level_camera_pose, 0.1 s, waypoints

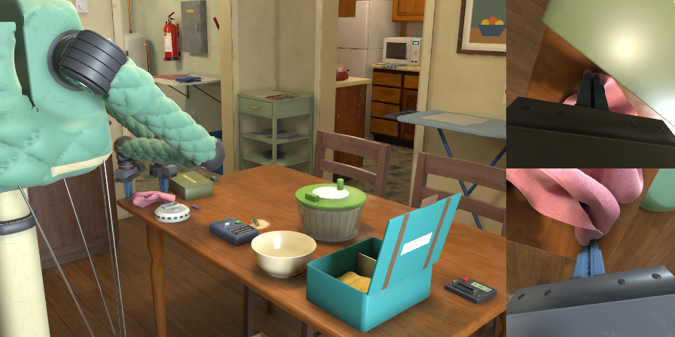R -512 706 2015, 0 100 1, -34 1 -94, 2. L -375 707 2056, 0 100 0, 84 0 -54, 3. Base. Camera 720, 0 28 96, 100 1 0
R372677754500600501466501406002 L406677764500600500584500446003 B500500500

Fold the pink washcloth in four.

R373672753500600500473500404003 L405673763500600500584500446003
